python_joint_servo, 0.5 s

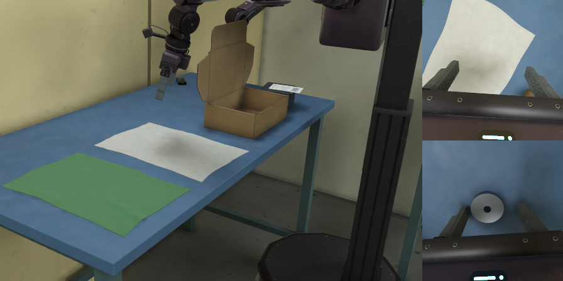R joints 89 32 -122 86 -57 1 124, 497 -191 15, 0 -1 -100, 34 -94 1, 82. L joints 101 74 -109 104 -68 -7 -46, 500 380 162, 26 0 -97, 24 -97 7, 110. Torso joints 769. Base. Camera -139 1624 560, 34 -87 -37, -92 -38 5
right.servo_j([1.554, 0.563, -2.135, 1.503, -0.998, 0.016, 2.173])
right.gripper.move(0.082)
left.servo_j([1.760, 1.287, -1.901, 1.813, -1.184, -0.114, -0.811])
left.gripper.move(0.110)
torso.move(0.769)
base.move(0.000, 0.000, 0.000)

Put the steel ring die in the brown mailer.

right.servo_j([1.554, 0.559, -2.136, 1.500, -1.002, 0.015, 2.175])
right.gripper.move(0.040)
left.servo_j([1.760, 1.286, -1.901, 1.812, -1.184, -0.114, -0.811])
